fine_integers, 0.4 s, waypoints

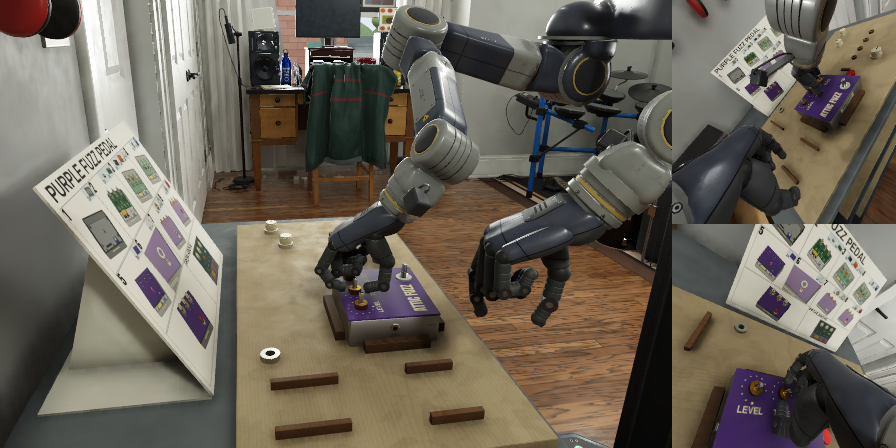R 523 24 56, -1 1 -100, 93 -37 -2, 12, tips 16 28 106, 18 66 108, 6 43 69, -10 41 62, -22 39 54. L 397 226 131, 2 -1 -100, -91 42 -2, 28, tips 15 -17 124, 15 -76 125, 6 -43 74, -10 -40 66, -21 -39 59. Base. Camera 669 680 405, -17 -93 -34, -99 17 1
52273,2384,5614,-25891,-17557,126,1188,1553,2753,10645,1805,6617,10797,631,4264,6905,-1014,4070,6158,-2157,3898,5440,39734,22592,13119,-16936,26351,-333,2756,1486,-1720,12423,1477,-7624,12548,649,-4327,7443,-963,-3985,6587,-2124,-3869,5924,0,0,0

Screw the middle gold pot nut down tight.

52144,2063,6680,-25890,-17561,127,1189,1575,2748,10642,1805,6625,10789,631,4383,7343,-1014,4039,6574,-2141,3924,5846,39733,22543,13135,-16972,26322,-333,2746,1504,-1779,12444,1476,-7627,12548,649,-4331,7457,-968,-3976,6585,-2100,-3869,5926,-75,8,1
